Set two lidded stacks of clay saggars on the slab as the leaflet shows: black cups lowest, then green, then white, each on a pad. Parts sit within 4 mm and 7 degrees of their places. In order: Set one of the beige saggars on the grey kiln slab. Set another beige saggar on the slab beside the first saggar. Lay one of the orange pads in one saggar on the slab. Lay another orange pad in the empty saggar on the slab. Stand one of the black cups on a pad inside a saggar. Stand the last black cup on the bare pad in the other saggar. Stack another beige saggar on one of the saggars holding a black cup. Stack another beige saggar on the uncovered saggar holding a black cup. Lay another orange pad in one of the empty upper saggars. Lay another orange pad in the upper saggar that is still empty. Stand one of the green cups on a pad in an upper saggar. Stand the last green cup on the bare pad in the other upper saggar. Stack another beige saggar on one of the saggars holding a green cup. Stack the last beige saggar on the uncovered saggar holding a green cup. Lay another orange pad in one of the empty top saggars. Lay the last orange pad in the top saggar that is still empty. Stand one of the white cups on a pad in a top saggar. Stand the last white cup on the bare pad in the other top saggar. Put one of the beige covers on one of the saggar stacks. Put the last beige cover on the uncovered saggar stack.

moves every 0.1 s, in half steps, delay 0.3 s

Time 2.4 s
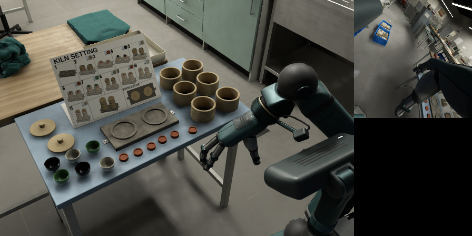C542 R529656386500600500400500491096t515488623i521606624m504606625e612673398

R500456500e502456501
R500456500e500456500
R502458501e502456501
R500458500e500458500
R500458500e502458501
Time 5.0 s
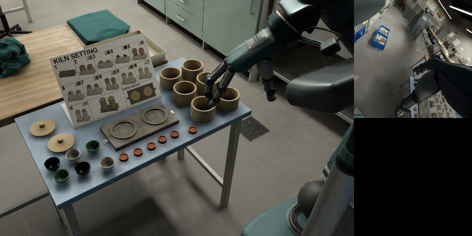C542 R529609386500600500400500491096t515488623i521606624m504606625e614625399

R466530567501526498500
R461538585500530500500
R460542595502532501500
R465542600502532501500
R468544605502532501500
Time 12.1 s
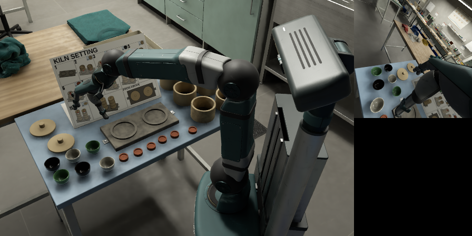C542 R427688470500600500410500544096t515488623i521606624m504606625e534623422

Rt499485492i500518489m500511493
Rt501480487i500521486m500520486
Rt502482486i500516488m500516488
Rt498489490i500510491
Rt499495494i500505495m500507494
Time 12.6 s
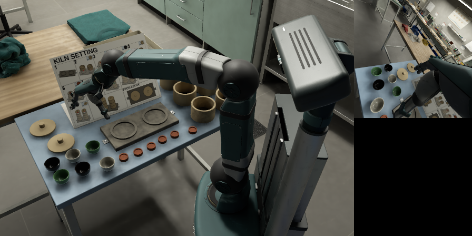C542 R427688470500600500410500544096t515478619i521616619m504613621e534623422

hold
Rt501501500i500499500m500501499
R500494500t500509508i500487510m500488510
R502484501t500512510m500488510
R506470508500502500500i500488509m500488509
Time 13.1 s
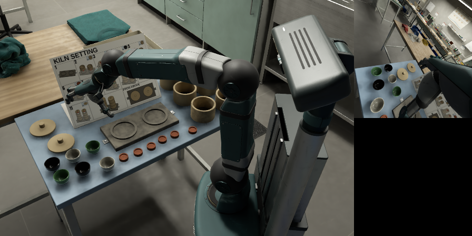C542 R427688470500600500410500544096t515464606i521629608m504630609e534623422

R512458516500506500500t500508506
R525464531500510500500t500505503i500495503m500495503
R539482548500514500500t500504502i500497502
R553506566500520500500t500501501i500500501m500499500
R562522578500524500500t500499499i500495502m500497501
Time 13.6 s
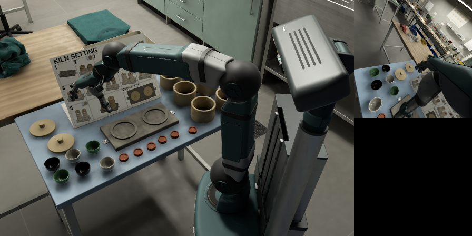C542 R429681472500600500411500546096t515477617i521615618m504616620e535623421

R568532586500526500500t500496498i500499501m500500501
R572534589501526498500t500502500i500497501m500501500
R573534592501526498500t500510503i500494502m500498500
R573534592502528501500t500503502i500501500m500500499
R575536592502528501500t500503501i500498500m500498501
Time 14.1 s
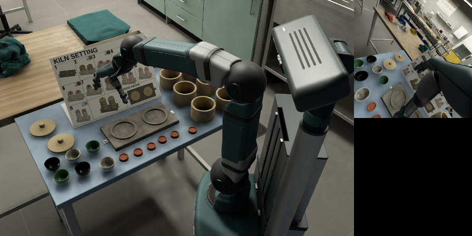C542 R441684487499600500420500561096t515478618i521611621m504612621e538623420

R575536592501526498500t500497499i500505498m500501500
R575536592501526498500
R575536592501526498500
R575534590502526501500m500501500
R575534590502524501500
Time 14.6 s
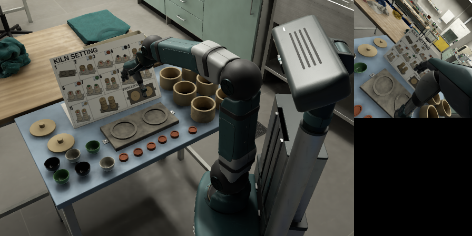C542 R459692509500600500437500578096t515483620i521609621m504612622e535623422

R575534590502522499500
R575536590501522498500
R575536590500522500500
R575534590502522501500
R575534590502520499500
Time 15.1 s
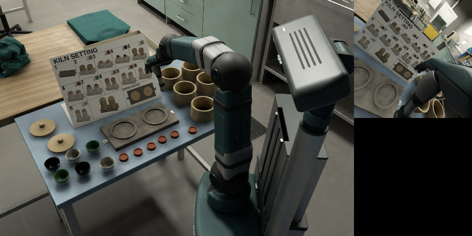C542 R478702534500600500457500590096t515481619i521613620m504614621e531624431

R575536590501518498500
R571538585501518498500
R566540579502516501500
R554548564502512501500
R540556546502508499500
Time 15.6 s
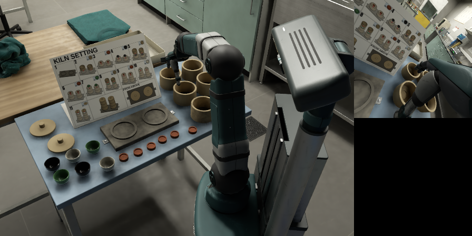C542 R496711556500600499474501597096t515481619i521613620m504614621e529628447

R524556527
R513550512502502501500
R507538504500502500500
R504526501
R500514500
